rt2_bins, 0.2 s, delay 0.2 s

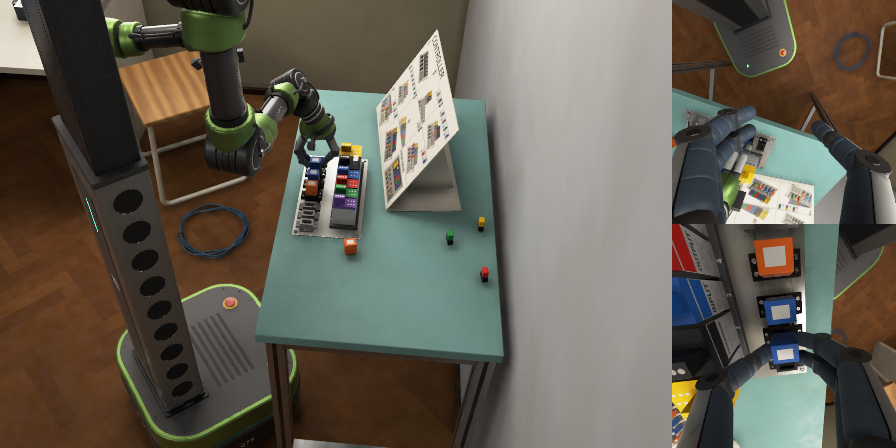R 390 -23 58, -3 4 -100, -78 62 5, 21, tips 0 -19 144, 12 20 146, -12 20 146. L 257 154 200, 2 -7 -100, 40 91 -5, 61, tips 0 39 146, 12 -39 147, -12 -39 147. Base. Camera -328 -1217 1303, 37 57 -73, 84 -54 1

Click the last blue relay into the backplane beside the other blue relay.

0 128 128 126 128 128 128 243 128 130 126 128 130 129 128 129 129 128 128 128 128 128 128 132 128 128 128 128 128 128 128 128 128 128 128 128
